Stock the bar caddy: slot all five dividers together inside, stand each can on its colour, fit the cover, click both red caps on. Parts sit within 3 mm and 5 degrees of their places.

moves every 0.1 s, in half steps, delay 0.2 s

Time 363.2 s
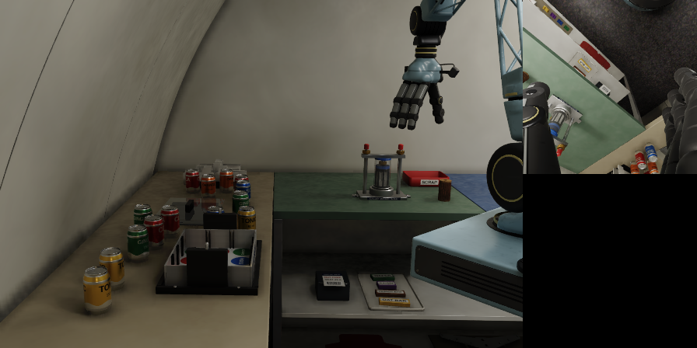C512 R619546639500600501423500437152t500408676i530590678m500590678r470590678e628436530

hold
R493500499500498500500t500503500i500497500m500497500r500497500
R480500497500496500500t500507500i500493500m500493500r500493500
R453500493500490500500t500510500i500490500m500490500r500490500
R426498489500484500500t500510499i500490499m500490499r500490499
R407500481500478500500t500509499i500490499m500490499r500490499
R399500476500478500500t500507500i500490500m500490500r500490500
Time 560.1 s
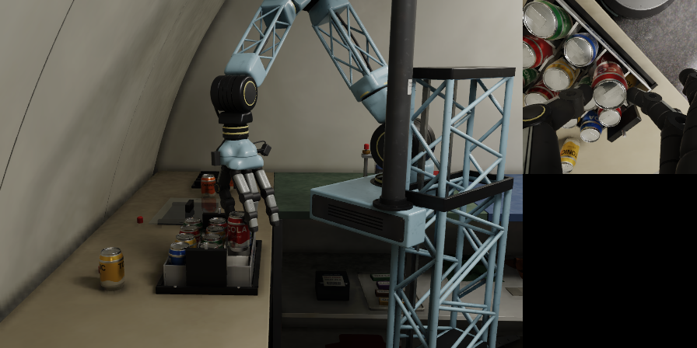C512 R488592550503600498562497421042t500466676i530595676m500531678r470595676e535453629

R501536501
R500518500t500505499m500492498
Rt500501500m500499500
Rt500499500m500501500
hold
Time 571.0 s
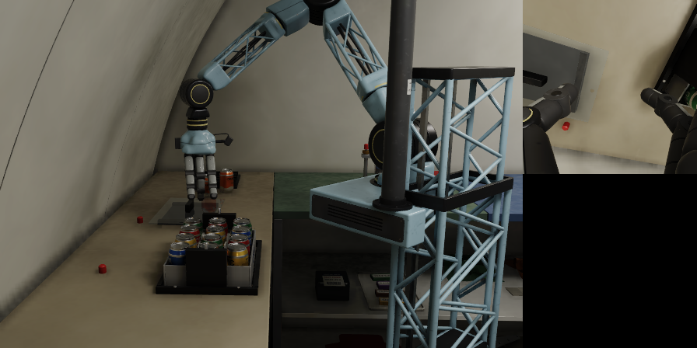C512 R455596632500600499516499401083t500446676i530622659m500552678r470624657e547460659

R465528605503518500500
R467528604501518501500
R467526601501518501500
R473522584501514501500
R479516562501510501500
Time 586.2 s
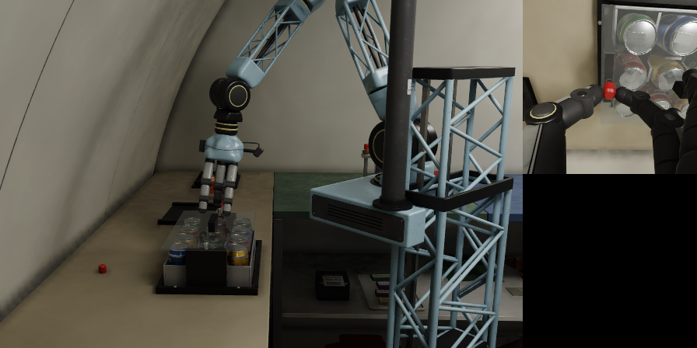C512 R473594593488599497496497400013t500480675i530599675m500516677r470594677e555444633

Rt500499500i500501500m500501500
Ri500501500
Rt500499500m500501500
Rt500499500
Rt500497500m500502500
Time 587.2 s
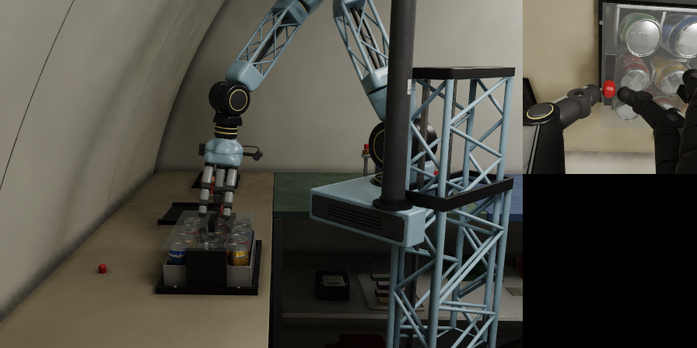C512 R473596593488599498496498400021t500476676i530600675m500520678r470595676e553445633

R501478501497500494500i500513490r500514490
R500482503492500489500i500509493r500510492
R497492506489500483500t500503500i500506495m500497500r500507494
R497494506490500484500t500504500m500495500e482528553
R501496501493500490500t500504500
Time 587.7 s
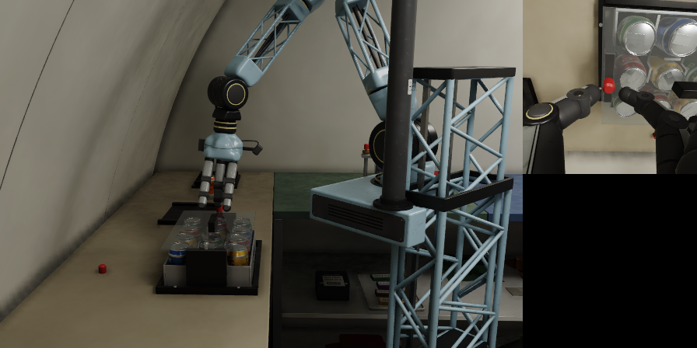C512 R473592593492600496496496400023t500476676i530622659m500522678r470621660e555445635

R501500501497500494500t500504500m500495500
Rt500504500m500495500
R499502499t500504500m500495500
Rt500504500m500495500
Rt500504500m500495500
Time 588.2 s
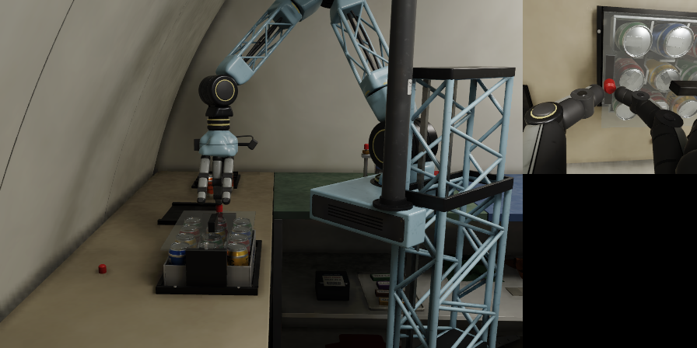C512 R473591594500600491496491400011t500481675i530625657m500515678r470625657e552449643

Rt500504500m500495500
Rt500504500m500496500
Rt500504500m500497500
Rt500504500
Rt500501500m500497499
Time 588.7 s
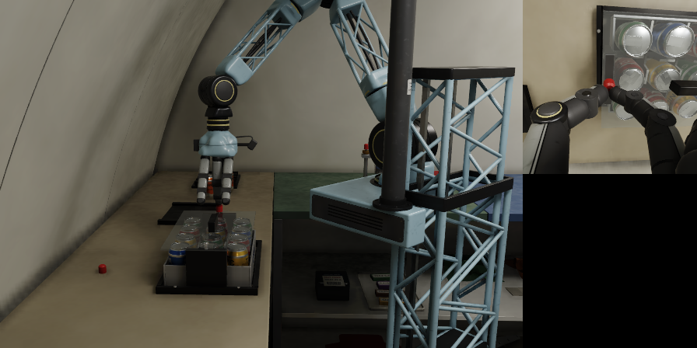C512 R473592594500600492496492400000t500486675i530625657m500509678r470625657e552449643

Rt500502499i500498502m500494498r500498502
Rt500503499i500495504r500495504
Rt500503499i500494505m500494498r500494505
Ri500495504r500495504
R500504500i500493505r500493505
R500510500i500493505
R500514500i500494504r500494504
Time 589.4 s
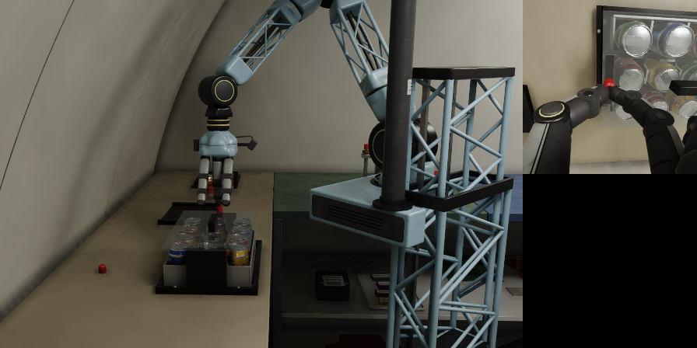C512 R473592594500600492496492400000t500488676i530619662m500507679r470619662e552449643

R501518501i500496503m500495498r500496503
R500522503500500500500m500496499
R501524504t500502499m500496499
Rt500505498m500492498
R501522504t500508497i500495503m500489497r500495503
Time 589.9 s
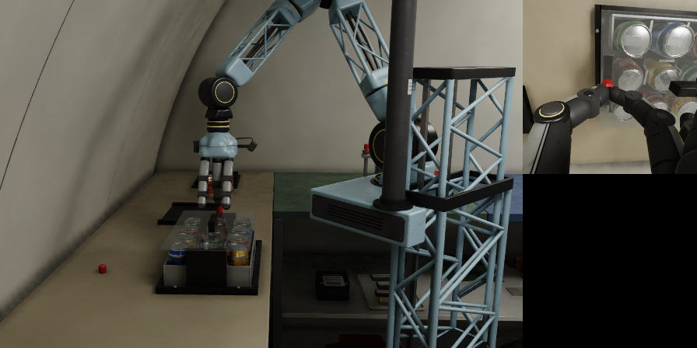C512 R473593593500600491496491400000t500488676i530611667m500507677r470611667e551450643

Ri500493504r500493505
Ri500492505m500488497r500492505
Ri500492504r500493504
R500512506t500506498i500497502m500491498r500498501
R500498506t500497499i500509495m500502501r500510494
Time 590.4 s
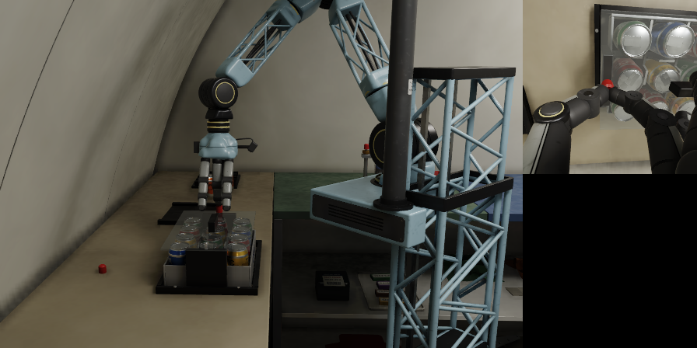C512 R473593593499600491496491401000t500488676i530604672m500506676r470605672e551450644

R497478503t500488500i500518488m500514502r500516489
R492454494t500485500i500520486m500518501r500515490
R472454480501500501500i500514489r500513490
R447482465501500504500i500508493r500509492
R422512453501500504500i500503497
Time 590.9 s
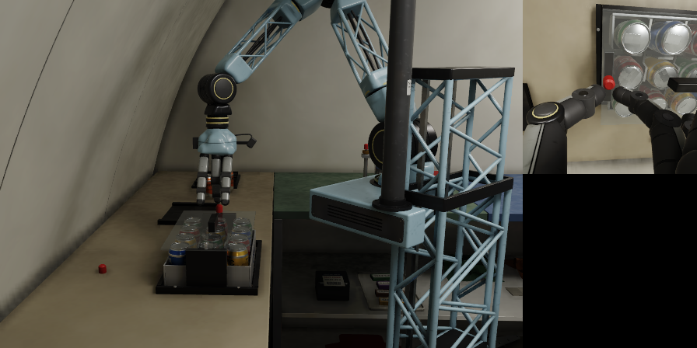C512 R472589593500600491496491400015t500479675i530617663m500517678r470616664e554449642

R412526446503500506500
R411528442503500509500r500505496
R408528439503500509500r500505496
R405528439503500509500
R404532440501500510500
